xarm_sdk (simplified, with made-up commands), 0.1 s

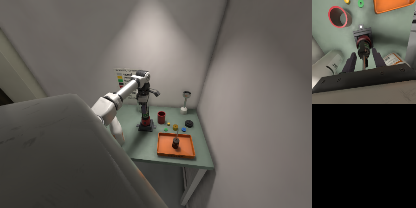R 556 505 1056, -1 0 -100, -75 -66 0, 47. Base. Head 46 35. Camera 231 63 1480, 57 59 -57, 72 -69 0
arm.set_servo_cartesian([555.8, 505.3, 1056.0, 179.9, 0.4, -48.9])
arm.set_gripper_position(362)
base.move(0.0, 0.0, 0.0)
head.move(46.1, 35.0)

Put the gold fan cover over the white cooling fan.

arm.set_servo_cartesian([555.8, 505.3, 1086.9, 179.9, 0.4, -48.9])
arm.set_gripper_position(439)
